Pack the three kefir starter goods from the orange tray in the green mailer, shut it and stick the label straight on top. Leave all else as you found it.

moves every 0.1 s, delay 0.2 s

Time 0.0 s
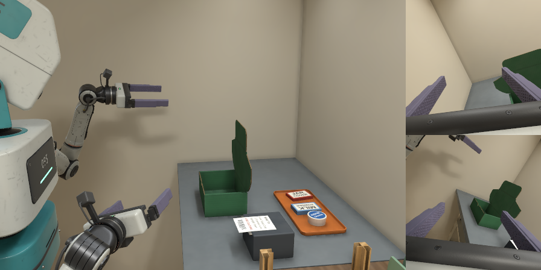C515 R461594448521507598594470482128e404642351 L464544565595507531528526408128e368607552

hold
R500497500 L500497500
R500491500e500491500 L500491500e500491500
R500483500e499482500 L500483500e500483500
R500476500e502478500 L500476500e500477501
R500475500e504479501 L500475500e500474503
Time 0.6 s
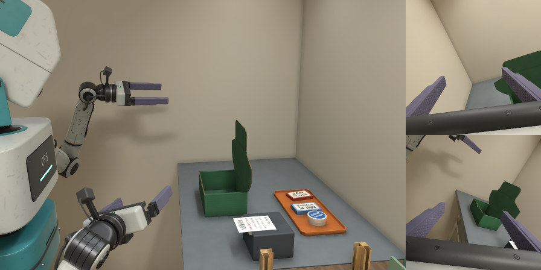C515 R461588448521507598594470482128e404638351 L463538565595507531528526408128e368603552

R500478500e502479501 L500478500e500477501
R500480500e500480500 L500480500e500480500
R500480500e499480500 L500480500e500481500
R500484500e495480499 L500484500e500484497
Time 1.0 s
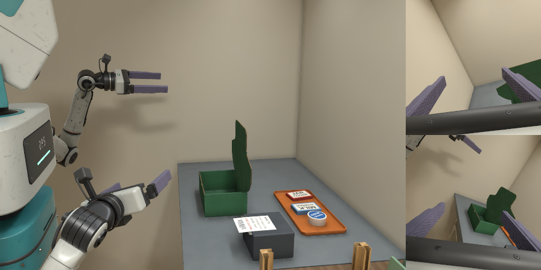C515 R461578448521507598594470482128e405629351 L464529565595507531528526408128e368593553

R500492500e493486498 L500492500e500492496
hold
hold
hold
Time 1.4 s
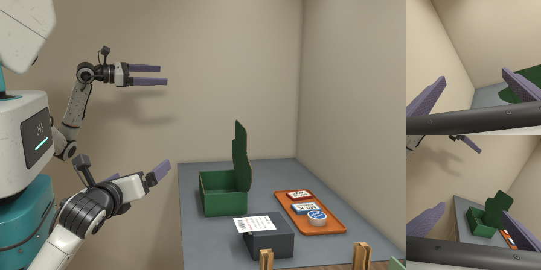C515 R461575448521507598594470482128e403623351 L463525565595507531528526408128e368589551

hold
R500499499503499503500 L505498498498502503500
R499498498506498507500 L512498496496505506460
R499498496511496513500 L521499490492510512460
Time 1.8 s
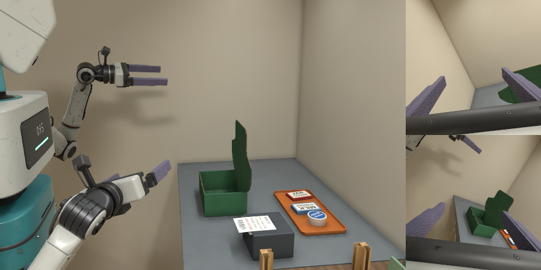C515 R461575448520506598594471482128e403623351 L464525565595509529526525407128e368587553

R500498493516494519460 L527501484487514517460
R501496490519492523460 L530505477484518517460
R502495488520492525460e478502513 L530510471480520515460
R503494487520491526500 L531514468477520509460
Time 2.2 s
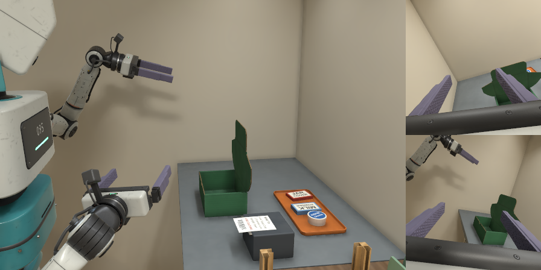C515 R461574444511483598599505489128e395623352 L477527556593537502498509400071e367563562

R504493486520491527460 L532515467474518502460
R506494485520490527471 L533519470470514495478
R508494485519490527500 L533521474468508492500
R510494486518488527500 L531526477467501491500e503522499
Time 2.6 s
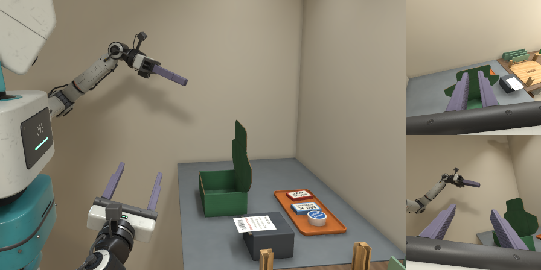C515 R463571438509459591592539508069e388624359 L488533543588536469477475406019e366550563

R511495488516487527500 L528528479466496491500
R514496492513486528500 L523531478466494492500
R516498496511485528500 L517530478466492493500
R518501501508485529500e506498499 L512530478467490493500
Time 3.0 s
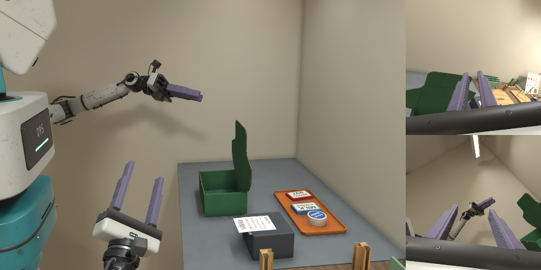C515 R468569433514440579561568541069e387625362 L500547532592505461475430433019e367562562

R519503505505484530500e509498494 L508529478468489493500
R520504510502483530500e515499488 L505528479469488493500
R522505513500484530500 L503529482469486493500e511524493
R522505515499485531500 L502531484470483495500e518542485
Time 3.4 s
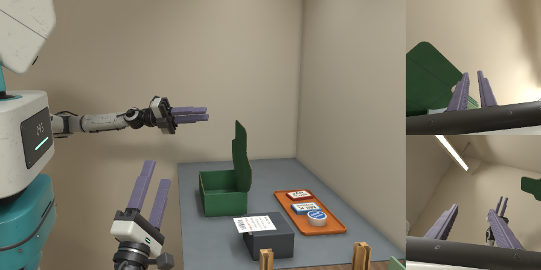C515 R476570434521440577520580557069e391624359 L503558523596485477477409465019e366571560

R521504517498485531500 L502535483471482500500e523554476
R520503517498486532500 L502536480471483505500e528555469
R520503517498488533500 L502539477472484509500e531551464
R518501516498489533500 L502539475473487514500
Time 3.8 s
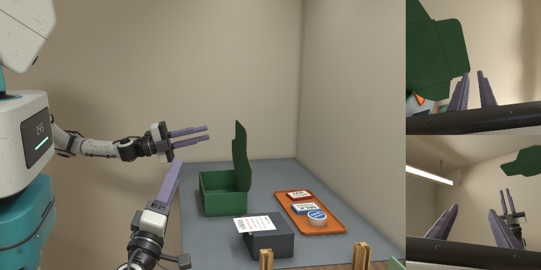C515 R486572441529451582469577556069e403623350 L503572515598483510483402504019e375593549

R515498515499490533500 L501539474473491518500
R511497514500491533500 L498537474473496521500
R507498513501492534500 L495534475474500523500
R505501511502493534500 L491529477474503523500
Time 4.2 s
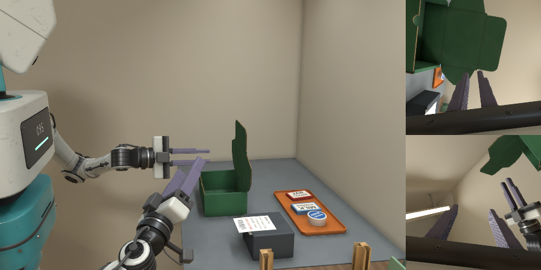C515 R493571448537468587425545548069e420614335 L503591502595523523511411545019e388607534

R503504509501495534500 L485525477474506523500
R503509506500498535500 L478520477475509522500
R505515501498501535500 L473516476475511521500
R508521496495504533500 L467511474474513520500
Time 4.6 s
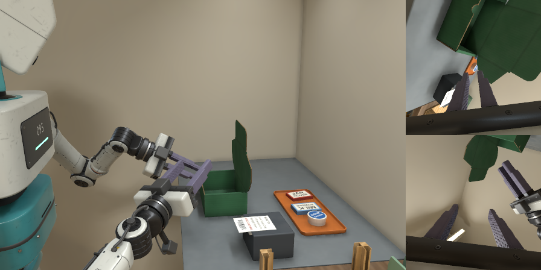C515 R495573452544482588411504545069e437596323 L496600494583556503539437567019e395606532

R510524491492507532500 L462508473474515518500
R511525486489510530500 L460506474474515515500
R510525480485513528500 L462504476475513512500
R506524475482514526500e519457500 L471502483481510508500
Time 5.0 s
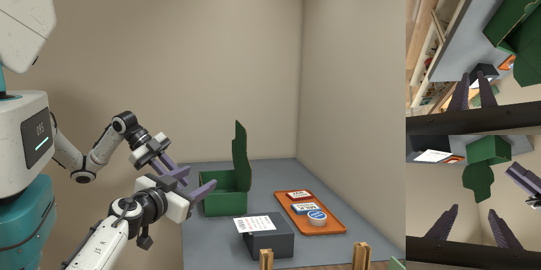C515 R499584446556518581427463558069e448577318 L477604482558570459569484571019e389605536

R498522471479514524500e518460504 L481501489488507505500
R489520467477514522500e517465509 L491500494494503503500
R480519464475513521500
R474517461474514519500
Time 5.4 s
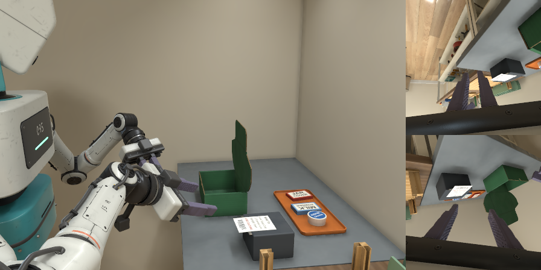C515 R496594433557560557457463582069e455560319 L470604478549567444575500566019e382606536

R470514459473515517500
R472511459475516513500
R476508463479516510500e515482529
R483505473485513506500
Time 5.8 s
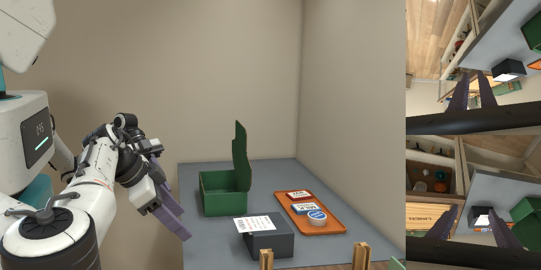C515 R485599417548585522481485597069e463551329 L470604478549567444575500566019e382606536

R491502484490509503500
R496501494
hold
hold
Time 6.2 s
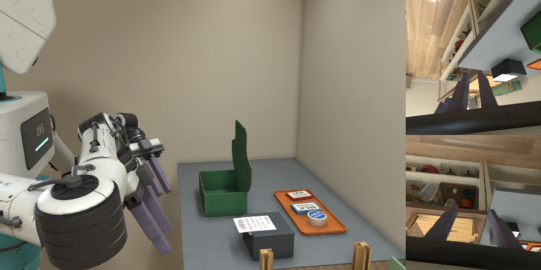C515 R479600409544590502496500600069e467547335 L470604478549567445575500566019e383607536

R500500501500500500500
hold
B500500505
B500500515
B500500526
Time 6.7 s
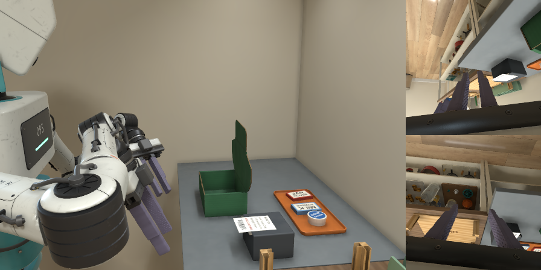C515 R479600410544590502496500600069e467547336 L470604479549567445575500566019e382607536

L499500501 B500500535
R500500501 B500500544
B500500553
L500500501 B500500561
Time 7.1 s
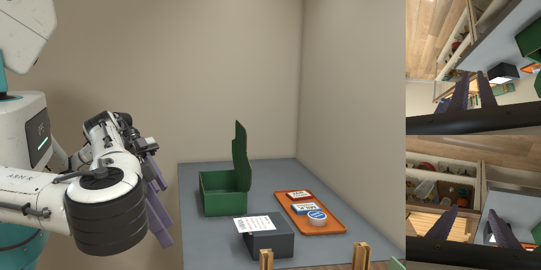C515 R480600421543590507485500599069e476547346 L464604489555567450567500574019e370607536

R500500501 B500500567
B500500572
B500500576
B500500578
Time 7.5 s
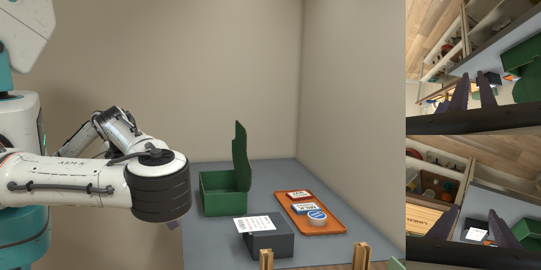C515 R479600440542590514468500595069e490547368 L451604503563567460554500584019e348607534

B500500579
B500500578
B500500576
B500500573
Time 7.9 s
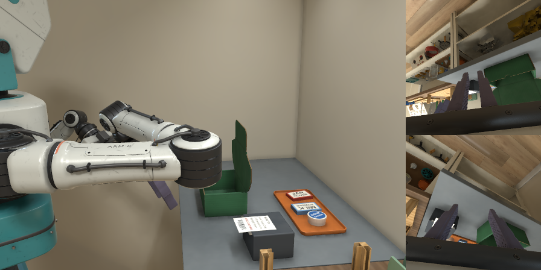C515 R471601467536590524444500583069e500547398 L427604521571567478529500596019e323607524

B500500568
B500500562
B500500555
B500500547
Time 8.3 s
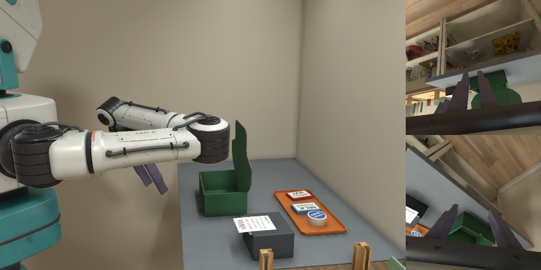C515 R462601485531590531430500571069e502547425 L408604530574567492511500599019e303607512

B500500538
B500500528
R501500499 L501500500 B500500518
L502500500
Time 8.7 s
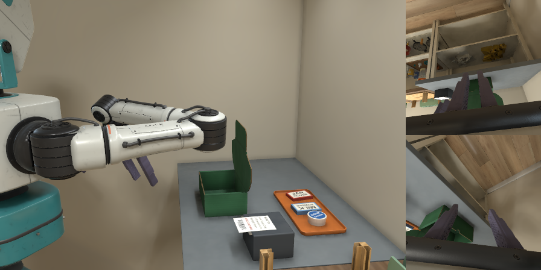C515 R452600497527590535420500560069e501547441 L393604534574567503497500600019e293607502

B505500501
B515500499
B527500500
R501501502 B537500500
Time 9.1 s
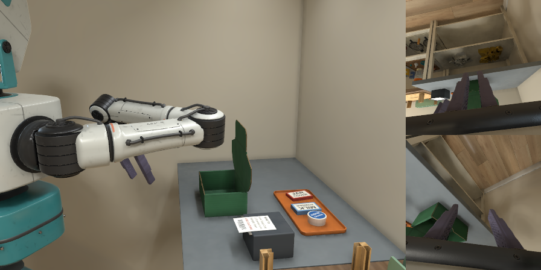C515 R452600499526590536419500559069e503547444 L392604535574567504495500600019e294607504

B547500500
L500501500 B554500499
B560500499
B563500499
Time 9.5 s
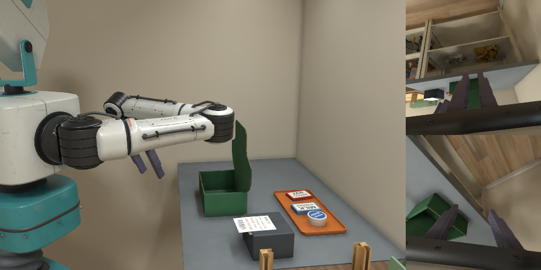C515 R460600514526590536419500559069e512547461 L401604550574567504495500600019e303607521

B565500499
B565500499
B562500499
B557500499
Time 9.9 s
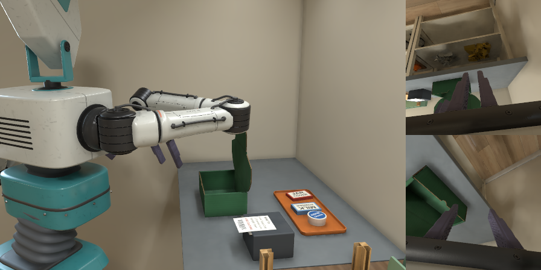C515 R474600539526590535420500560069e526547486 L415604575574567503496500600019e317607546

B551500499
B543500500
B533500500
B522500500
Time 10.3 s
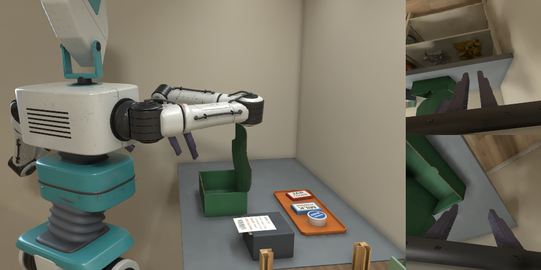C515 R486600560526590535420500560069e537547505 L427604597574567503496500600019e328607567

B511500500
hold
hold
hold
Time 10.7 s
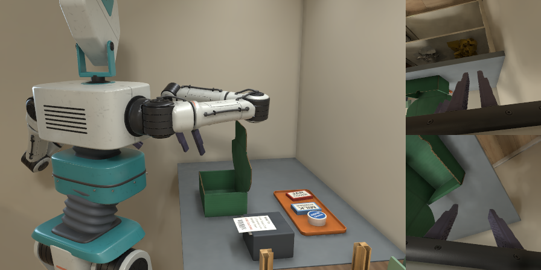C515 R490601567526590535420500560069e540547511 L431604604574567503496500600019e331607572

hold
hold
B500500496
B500500486
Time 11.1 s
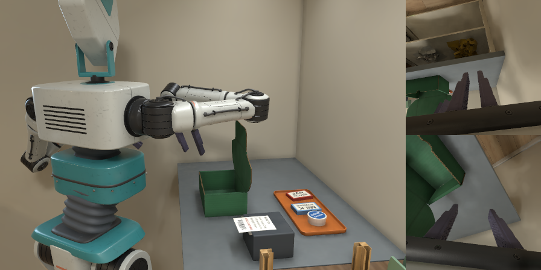C515 R490600567526590535420500560069e540547511 L431604604574567503496500600019e331607572

B500500472
L501500500 B500500458
R501500499 B500500447
L501500499 B500500438
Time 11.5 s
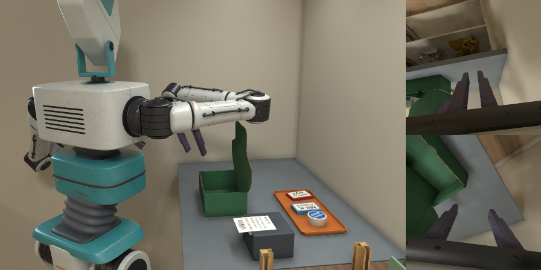C515 R495600561529590533425500566069e540547501 L439604602574567497504500600019e337607578

B500500431
B500500427
B500500427
B500500429
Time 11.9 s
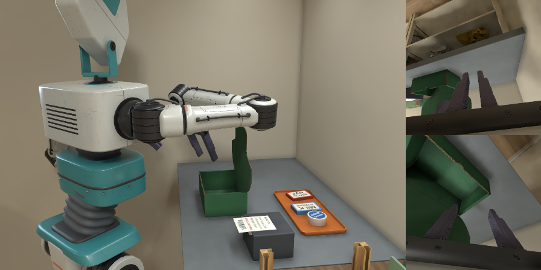C515 R506600544534590528438500578069e539547474 L458604595572567484521500598019e356607591

B500500433
B500500441
B500500451
B500500463
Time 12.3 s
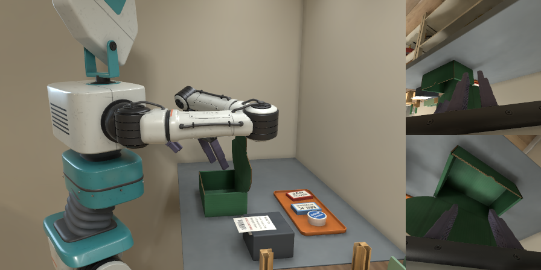C515 R514600523539590520455500589069e532547448 L478604583567567469541500591019e377607600

B500500476
L499500501 B500500489
R500500501
hold
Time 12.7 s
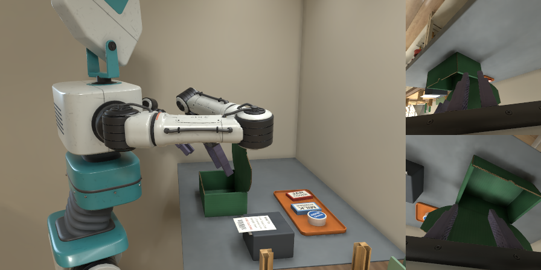C515 R517600513541590516465500594069e528547438 L487604576564567463550500586019e385607603

hold
hold
R503499495499501501500
R507498488499502502500
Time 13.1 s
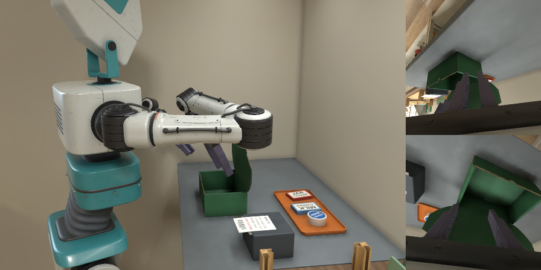C515 R517600513541590516465500594069e528547439 L486604576564567463550500586019e385607603

R512497477498503505500
R516497467497504507500
R518497458496503507500
R519497453496501506500
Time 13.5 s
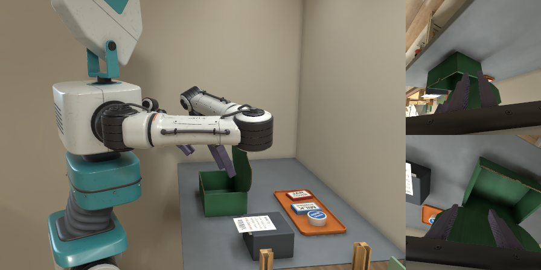C515 R521599503535593512469500595069e526547427 L486604576564567463550500586019e385607603

R519499452497499505500
R519502454498498504500
R524505459499496501500
R531508467501496497500
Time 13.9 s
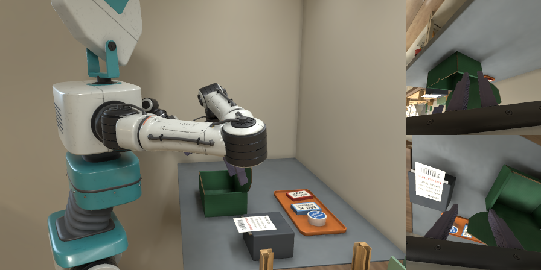C515 R528599483527596509468501595069e515548403 L486604576564567463550500586019e385607603

R539511481502497495500
R545513495502498494500
R548514508503499493500
R548515516503500493500e510503510
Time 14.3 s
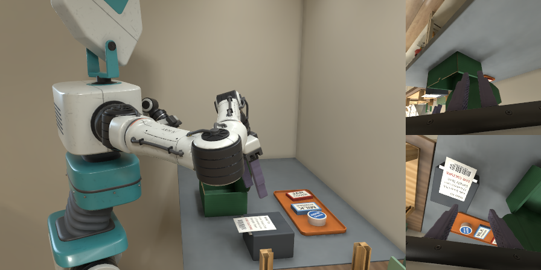C515 R544603473532594512463501593069e505549392 L486604576564567463550500586019e385607603

R547516521503499494500
R546515523503499495500
R544518524502498497500
R542519524501497497500
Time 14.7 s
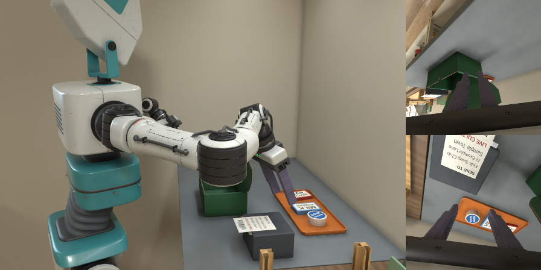C515 R565610479540590516462500593069e511551398 L486604576564567463550500586019e385607603

R539518523501497497500
R533516521501497498500
R524512516501498498500
R514507511501499498500
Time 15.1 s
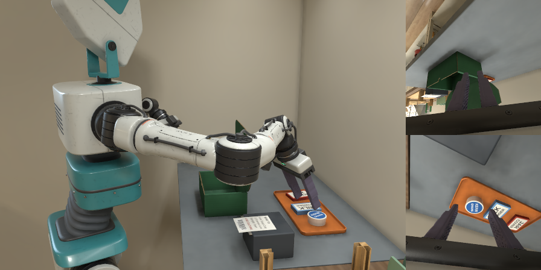C515 R581617486541589519458500591069e518556409 L486604576564567463550500586019e385607603

R506503506501499499500
hold
hold
hold
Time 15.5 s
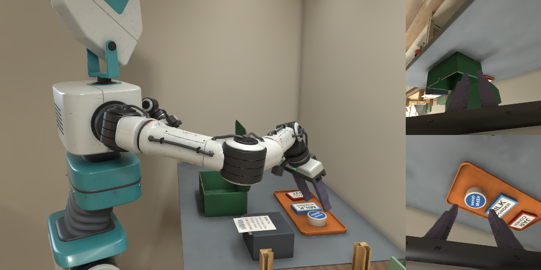C515 R587620489542588520457500590069e519557411 L486604576564567463550500586019e385607603

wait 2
R501503501
R502507501
R502513502
R503517503e502502505
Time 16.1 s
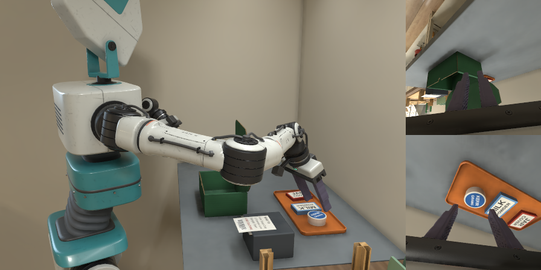C515 R587621490542588520457500590069e519557412 L486604576564567463550500586019e385607603

R503519502
R502517501500500500497
R500513500500500500496
R500508500
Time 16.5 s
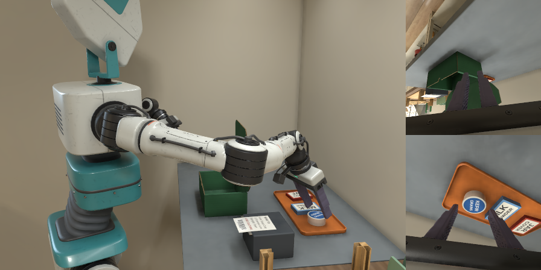C515 R588629490542588520457500590069e520559414 L486604576564567463550500586019e385607603

hold
hold
R500500500500500500497
hold
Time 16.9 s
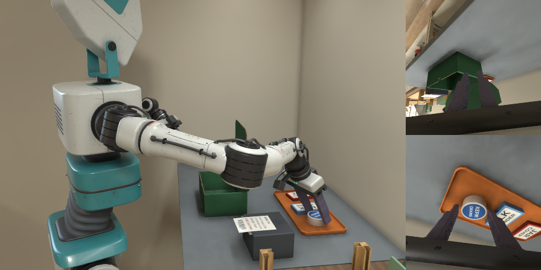C515 R588631490542588520457500590065e520560414 L486604576564567463550500586019e385607603

R500500500500500500497
hold
R499500500500500500497
hold
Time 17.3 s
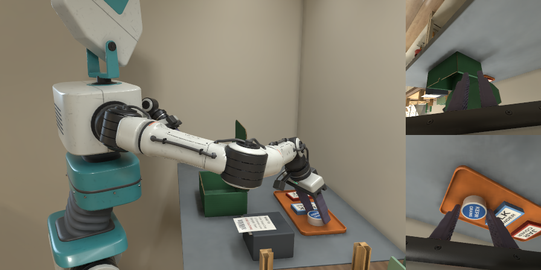C515 R588631490542588520457500590059e520560414 L486604576564567463550500586019e385607603

R500500500500500500497
hold
hold
hold
R500496500
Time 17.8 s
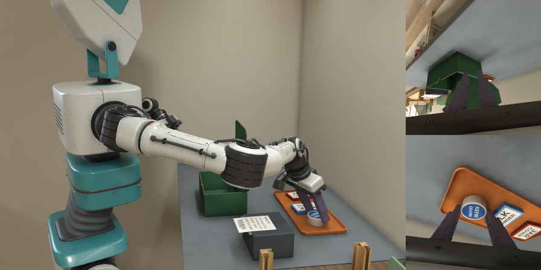C515 R588631490542588520457500590055e520560414 L486604576564567463550500586019e385607603

R499490500
R496482498500501501500
R490475495499502501500
R480472489498503502500
R469473483498504504500
